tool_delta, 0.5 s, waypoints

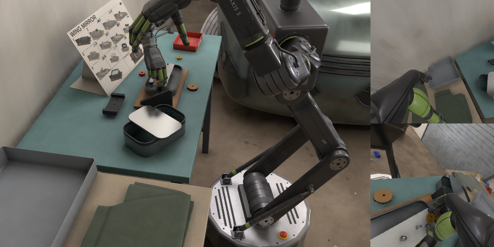R -98 897 1373, 0 100 0, 40 0 -92, 28, tips 15 27 124, 24 69 126, 6 70 125, -10 41 58, -22 41 51. L -53 438 834, 0 100 0, 100 0 9, 96, tips 15 12 123, 21 -106 124, 4 -106 125, -13 -107 122, -28 -104 102. Base. Camera 1791, 1 63 77, 100 -1 0

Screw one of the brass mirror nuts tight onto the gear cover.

R497502498501501386502t500498501i499500500m500500500r500499506l501497507 L499499500 B500500500
